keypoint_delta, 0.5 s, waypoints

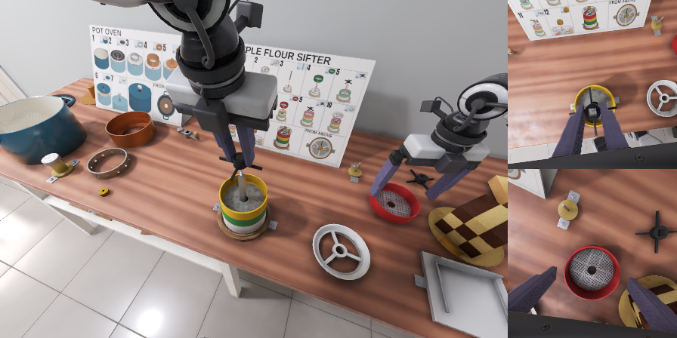R 378 420 300, 1 100 0, 100 -1 -8, 128. L -26 263 272, 9 97 24, 94 0 -34, 27. Base. Camera 1288, 0 74 67, 100 0 0

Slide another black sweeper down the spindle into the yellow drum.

R500500500 L502562502493500498503500495 B500500500
